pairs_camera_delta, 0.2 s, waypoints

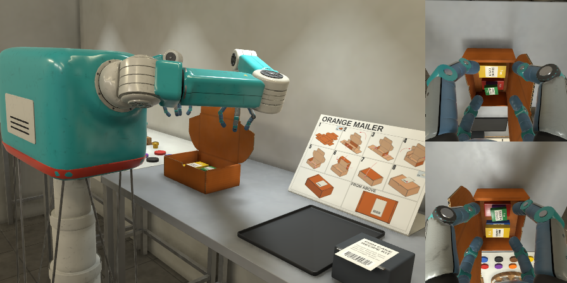R 75 -54 1268, -11 95 28, -99 -13 4, 60, tips 0 -37 123, 37 0 123, 0 36 123, -37 0 124. L -136 -113 1510, 9 99 9, 6 -9 99, 60, tips 0 37 123, 37 0 123, 0 -37 123, -37 0 123. Base. Camera 448, 4 -98 -21

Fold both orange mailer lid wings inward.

R: position x=+31 y=-16 z=+5 rotation rx=+1.1 ry=-0.2 rz=+1.4 grip=+1 thumb thumb_x=+0 thumb_y=+0 thumb_z=+0 index index_x=+0 index_y=+0 index_z=+0 middle middle_x=+0 middle_y=+0 middle_z=+0 ring ring_x=+0 ring_y=+0 ring_z=+0 | L: position x=+28 y=-15 z=+13 rotation rx=+0.8 ry=+0.0 rz=+2.6 grip=+1 thumb thumb_x=+0 thumb_y=+0 thumb_z=+0 index index_x=+0 index_y=+0 index_z=+0 middle middle_x=+0 middle_y=+0 middle_z=+0 ring ring_x=+0 ring_y=+0 ring_z=+0 | base forward=+0 left=+0 turn_left=+0.0
